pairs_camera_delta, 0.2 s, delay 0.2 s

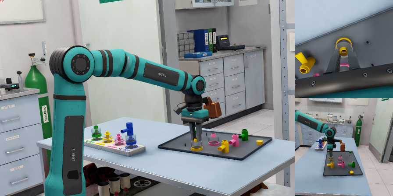R 203 166 1721, 9 98 17, -70 -6 71, 19. Camera 530, -8 -98 -17

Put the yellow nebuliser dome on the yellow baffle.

position x=-13 y=-22 z=+7 rotation rx=+0.0 ry=+0.0 rz=-0.1 grip=-5
